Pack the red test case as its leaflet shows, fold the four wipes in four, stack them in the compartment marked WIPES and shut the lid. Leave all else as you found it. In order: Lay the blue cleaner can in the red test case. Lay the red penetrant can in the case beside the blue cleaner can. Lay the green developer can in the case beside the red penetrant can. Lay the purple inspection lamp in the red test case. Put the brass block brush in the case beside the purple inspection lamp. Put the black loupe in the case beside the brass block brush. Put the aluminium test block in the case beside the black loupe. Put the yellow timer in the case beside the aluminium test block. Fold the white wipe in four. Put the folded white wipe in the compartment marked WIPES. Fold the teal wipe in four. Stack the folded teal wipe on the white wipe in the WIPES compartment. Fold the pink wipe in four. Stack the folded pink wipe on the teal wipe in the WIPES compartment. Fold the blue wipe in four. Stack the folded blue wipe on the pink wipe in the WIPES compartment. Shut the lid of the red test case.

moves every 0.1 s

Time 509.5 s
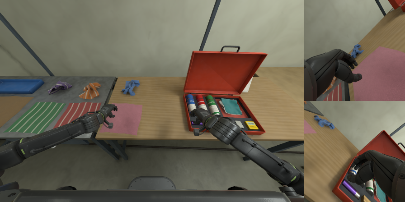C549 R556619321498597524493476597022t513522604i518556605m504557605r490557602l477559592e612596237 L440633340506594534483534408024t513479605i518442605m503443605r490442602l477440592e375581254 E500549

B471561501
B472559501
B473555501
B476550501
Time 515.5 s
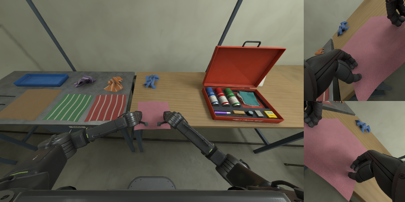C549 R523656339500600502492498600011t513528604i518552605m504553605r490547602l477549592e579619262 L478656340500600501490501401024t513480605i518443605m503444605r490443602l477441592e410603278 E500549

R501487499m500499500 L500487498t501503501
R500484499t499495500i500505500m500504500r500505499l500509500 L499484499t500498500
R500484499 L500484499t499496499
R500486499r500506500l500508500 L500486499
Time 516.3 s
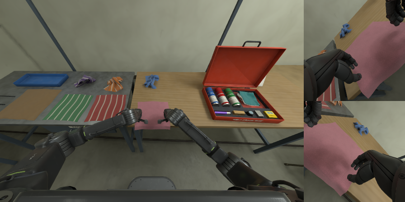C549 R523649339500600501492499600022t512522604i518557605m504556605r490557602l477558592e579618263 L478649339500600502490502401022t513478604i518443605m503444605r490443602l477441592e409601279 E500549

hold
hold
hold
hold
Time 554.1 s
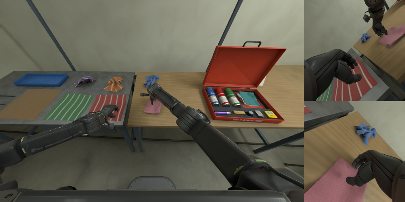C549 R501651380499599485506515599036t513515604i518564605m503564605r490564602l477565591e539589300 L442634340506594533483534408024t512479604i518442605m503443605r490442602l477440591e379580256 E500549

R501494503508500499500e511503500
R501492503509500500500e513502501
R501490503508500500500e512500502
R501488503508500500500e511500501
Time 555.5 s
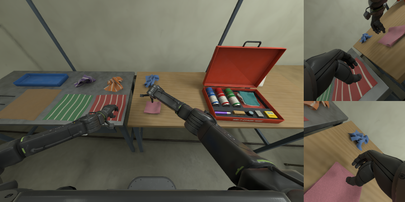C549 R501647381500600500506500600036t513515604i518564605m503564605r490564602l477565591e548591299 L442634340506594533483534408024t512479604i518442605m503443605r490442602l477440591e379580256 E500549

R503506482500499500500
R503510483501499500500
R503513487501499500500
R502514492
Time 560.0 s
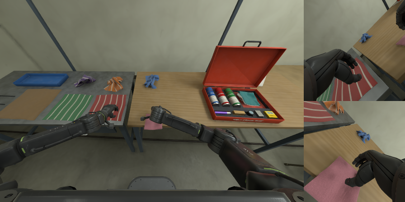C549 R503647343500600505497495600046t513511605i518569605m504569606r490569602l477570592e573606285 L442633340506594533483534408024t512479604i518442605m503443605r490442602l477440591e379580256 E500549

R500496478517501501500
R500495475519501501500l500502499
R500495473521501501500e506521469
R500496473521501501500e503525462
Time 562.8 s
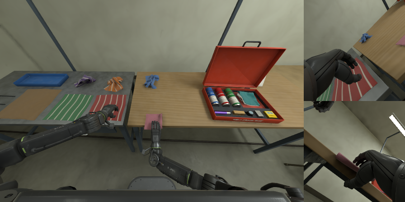C549 R502661331499542591500409542056t513505605i518574605m504574606r490574602l478572592e560628247 L442634340506594533483534408024t512479604i518442605m503443605r490442602l477440591e379580257 E500549

hold
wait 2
R501499500
R501497500
R501495500
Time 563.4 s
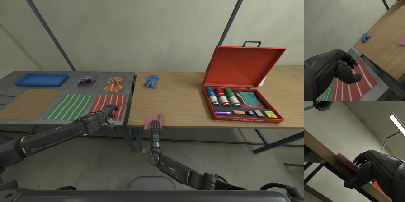C549 R502660332499542591500409542056t513505605i518574605m504574606r490574602l478572592e560628247 L442634340506594533483534408024t512479604i518442605m503443605r490442602l477440591e379580257 E500549

R501492499
R501491499
R501490499
R501490499
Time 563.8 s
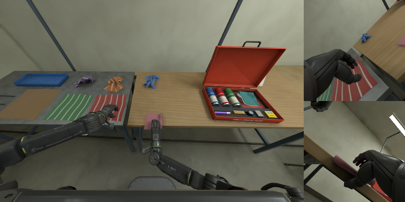C549 R502658332499542591500409542056t513505605i518574605m504574606r490574602l478572592e561627247 L442634340506594534483534408024t512479604i518442605m503443605r490442602l477440591e379580257 E500549

R501489499
R501489499
R501490499
R500490498
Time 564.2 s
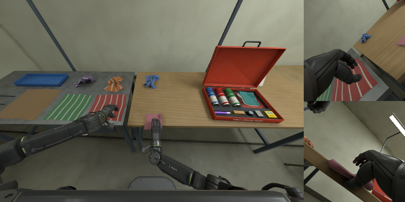C549 R502654332499542591500409542056t513505605i518574605m504574606r490574602l478572592e562627246 L442634340506594533483534408024t512479604i518442605m503443605r490442602l477440591e379580257 E500549

R500491498
R500492498
R501494498t500501500i500497500m500497500r500497500l499501499
Rt500504500i500495500m500495500r500495500l499498499
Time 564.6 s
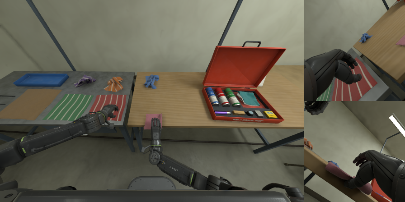C549 R502652332499542591500409542056t513505605i518573605m504573606r490573602l478572593e563627245 L442634340506594533483534408024t512479604i518442605m503443605r490442602l477440591e379580257 E500549

R501499497i500495500m500495500r500495500l499499499
R501502497i500495500m500494500r500495500
R501503497t500503500i500495500m500494500r500495500l500497500
R501504498t500503500i500495500m500494500r500495500l500495500
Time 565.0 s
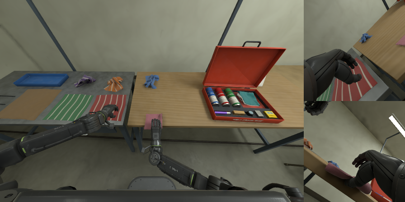C549 R502652331499542591500409542045t513509605i518566605m504566606r490567602l477570592e563627245 L442634340506594533483534408024t512479604i518442605m503443605r490442602l477440591e379580257 E500549

R501503498t500504500i500495500m500494499r500495500l500495500
R501503497t500504500i500495500m500494500r500495500l500496500
R501503497t500504500i500495500m499494500r500495500l500495500
R501503497t500505500i500495500m499495500r500495500l500495500
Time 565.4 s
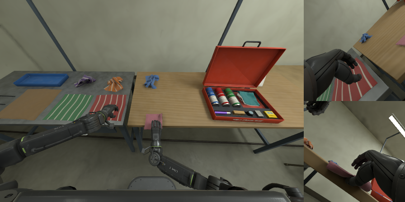C549 R502654330499542591500409542033t513513605i518560605m504558606r490560602l477563592e563628245 L442634340506594533483534408024t512479604i518442605m503443605r490442602l477440591e379580257 E500549

R501503497t500505500i500495500m500494500r500495500l500495500
R500503497t500506500i500495500m500494500r500495500l500495500
R500503497t500506500i500495500m500494500r500495500l500495500
R500503498t500506500i500495500m500494500r500495500l500495500
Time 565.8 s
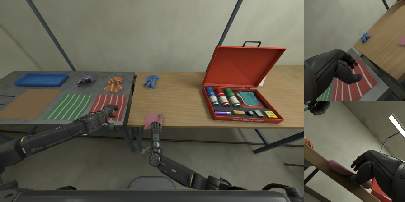C549 R502655330499542591500409542020t513520605i517554605m503551606r490554602l477557592e563628245 L442634340506594533483534408024t512479604i518442605m503443605r490442602l477440591e379580257 E500549

R501503498t500506500i500494500m500494500r500495500l500495500
R501504498t500506500i500494500m500494500r500495500l500494500
R501504497t500506500i500494500m500494500r500495500l500494500
R501503497t500506500i500494500m500494500r500495500l500494500
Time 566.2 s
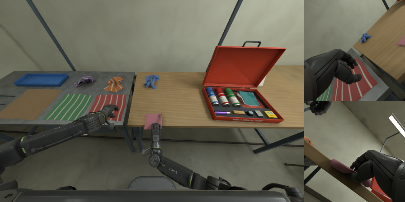C549 R502656329499542591500409542006t513527605i518547606m503544606r490548602l476550592e562628245 L442634340506594533483534408024t512479604i518442605m503443605r490442602l477440591e379580257 E500549

R501503497t500507499i500494499m500494499r500495500l501494500
R501503497t500507499i500493498r500495500l501494500
R501503498t500508499i500494498r500495500l500494500
R501502498t500507498i500497499r500495500
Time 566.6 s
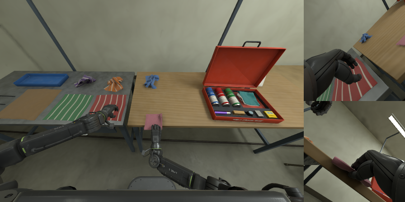C549 R502657329499542591500409542001t513529606i518543606m502542607r490542603l477542592e562628244 L442634340506594534483534408024t512479604i518442605m503443605r490442602l477440591e379580257 E500549

Rt501512496i499494498m501493497
R501501499t501517494i499491497m501492496
hold
hold
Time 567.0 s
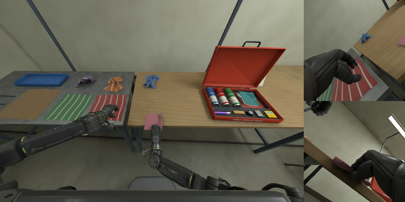C549 R502657329499542591500409542001t513529605i518543606m502542607r489540603l476540592e562628245 L442634340506594534483534408024t512479604i518442605m503443605r490442602l477440591e379580257 E500549

hold
R501499499
R501497500
R502493500499500500500
R502489501498500500500
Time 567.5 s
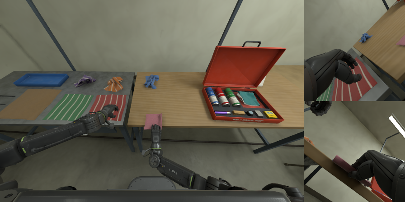C549 R502656329499542591499409542000t513529605i519542606m502541607r490539603l476540592e562628244 L442634340506594533483534408024t512479604i518442605m503443605r490442602l477440591e379580257 E500549

R503485502497500500500
R504481504496500500500t501517494
R507477507494500500500
R508474510492500500500
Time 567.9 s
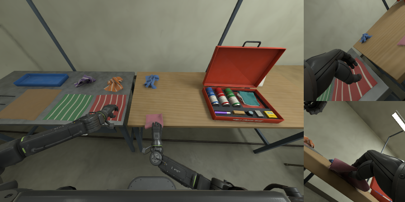C549 R503651330499547589499411547000t513529605i519542606m502541607r490539603l476540592e565627243 L442634340506594534483534408024t512479604i518442605m503443605r490442602l477440591e379580257 E500549

R509472511490500501500
R509472512490500500500
R510471512490500500500
R510471512490500500500
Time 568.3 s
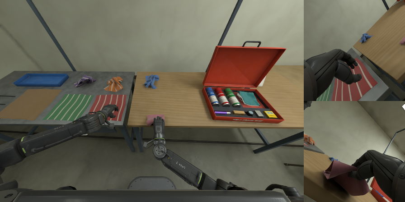C549 R506641334499558582499418558000t513529605i519542606m502541607r490539603l476540592e569627242 L442634340506594534483534408024t512479604i518442605m503443605r490442602l477440591e379580257 E500549

R513472511491500500500
R516473511491500500500
R520474511492500500500
R524475512493501500500
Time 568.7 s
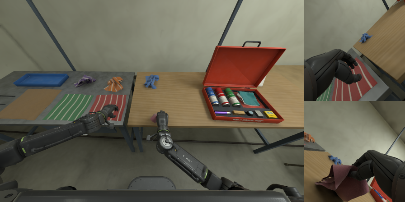C549 R511633338500566575499425566000t513529605i519542606m502541607r490539603l476540592e572626243 L442634340506594534483534408024t512479604i518442605m503443605r490442602l477440591e379580257 E500549

R527476511493501500500
R529476511493501500500e522491514
R530476511494500500500
R531476511494501500500
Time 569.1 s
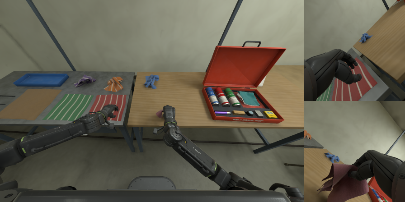C549 R521626342500572570500430572000t513529605i519542606m502541607r490539603l476540592e578623247 L442634340506594533483534408024t512479604i518442605m503443605r490442602l477440591e379580257 E500549

R533477510494501500500
R535478508494501500500
R539481504494501500500
R544483500495501500500e538478501
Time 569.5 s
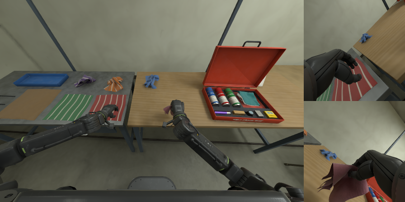C549 R531620344501576565501435576000t513529605i519542606m502541607r490539603l476540592e587619250 L442633340506594534483534408024t512479604i518442605m503443605r490442602l477440591e379580257 E500549

R548486496495501500500
R550488494496501500500
R552489493496502500500
R552489493497502500500
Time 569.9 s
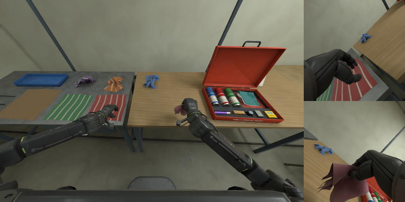C549 R546616343501579561502439579000t513529605i519542606m502541607r490539603l476540592e600610247 L442634340506594534482534408024t512479604i518442605m503443605r490442602l477440591e379580257 E500549

R553489492497502500500e543461484
R553490492496502500500
R553490491496501500500
R553491490496501500500
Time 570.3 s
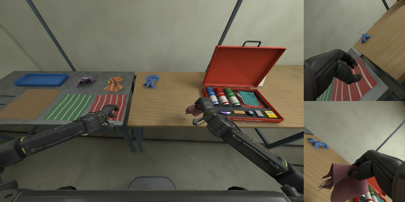C549 R564613341502582558503442582000t513529605i519542606m502541607r490539603l476540592e614596241 L442633340506594533482534408024t512479604i518442605m503443605r490442602l477440591e379580257 E500549

R552493487497501500500
R551495485497502500500
R550497484497501500500
R549498483496501500500
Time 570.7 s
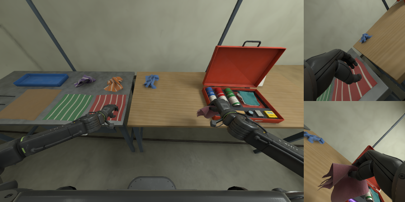C549 R583611336502584554505446584000t513529605i519542606m502541607r490539603l476540592e625577233 L442633340506594534482534408024t512479604i518442605m503443605r490442602l477440591e379580257 E500549

R548499483496500500500
R549499482496500499500
R552499481497501499500e493501460
R553498481497501499500e492502462
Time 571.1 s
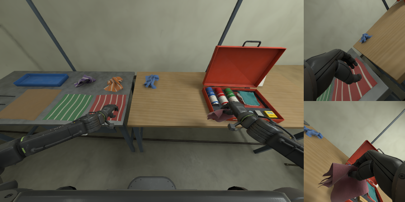C549 R599611330502587550504450586000t513529605i519542606m502541607r490539603l476540592e626570221 L442633340506594534482534408024t512479604i518442605m503443605r490442602l477440591e379580257 E500549

R551498482498502500500e492501469
R547498483498501500500e494496475
R539498486498501500500e496495482
R530498489e497496488
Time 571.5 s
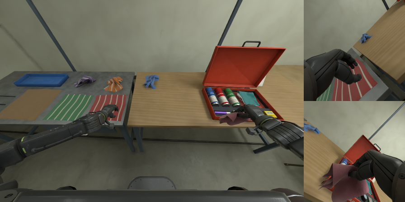C549 R613611326502588548505452588000t513529605i519542606m502541607r490539603l476540592e623570212 L442634340506594534482534408024t512479604i518442605m503443605r490442602l477440591e379580257 E500549

R518499493499501499500
hold
hold
hold
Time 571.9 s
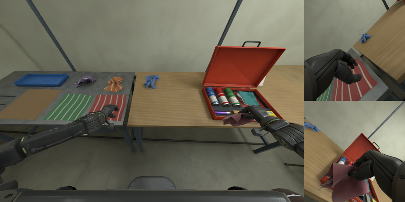C549 R617611324503588547505453588000t513529605i519542606m502541607r490539603l476540592e623570210 L442634340506594533482534408024t512479604i518442605m503443605r490442602l477440591e379580257 E500549

hold
hold
hold
R499499499
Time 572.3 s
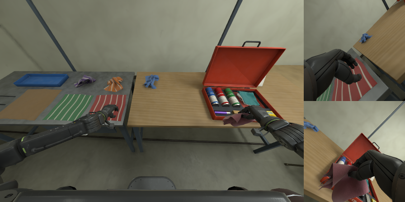C549 R617611324503588547505453588000t513529605i519542606m502541607r490539603l476540592e623570210 L442634340506594533482534408024t512479604i518442605m503443605r490442602l477440591e379580257 E500549

R498499499
hold
hold
hold
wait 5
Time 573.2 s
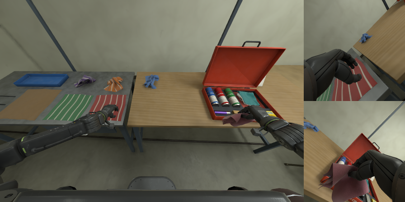C549 R617611324503588547505453588000t513529605i519542606m502541607r490539603l476540592e623570210 L442634340506594533482534408024t512479604i518442605m503443605r490442602l477440591e379580257 E500549

B502495500
B507486500
B512476500
B516467500
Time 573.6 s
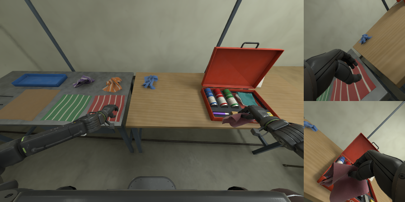C549 R617610325504588547505453588000t513529605i519542606m502541607r490539603l476540592e625570211 L443634341507594534483534408024t512479604i518442605m503443605r490442602l477440591e381580258 E500549

B520459500
B524452499
B527447499
B528442500
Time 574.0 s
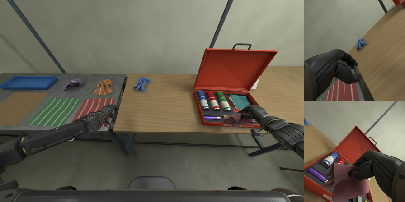C549 R617611324503588547505453588000t513529605i519542606m502541607r490539603l476540592e623570211 L442634340506594534483534408024t512479604i518442605m503443605r490442602l477440591e379580257 E500549

B529440500
R501500499500500501500 B530439499
B530440499
B528442500
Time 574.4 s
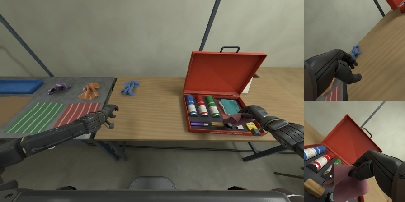C549 R617611324503588547506453588000t513529605i519542606m502541607r490539603l476540592e626570212 L442634340506594533482534408024t512479604i518442605m503443605r490442602l477440591e382580259 E500549

B526447500
B524452499
B520459499
B516467500
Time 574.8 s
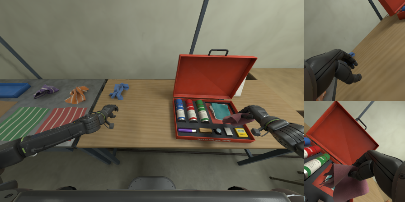C549 R616612324502588547506453588000t513529605i519542606m502541607r490539603l476540592e624570211 L442633340506594533482534408024t512479604i518442605m503443605r490442602l477440591e380580258 E500549

B512476500
B507486500
hold
hold
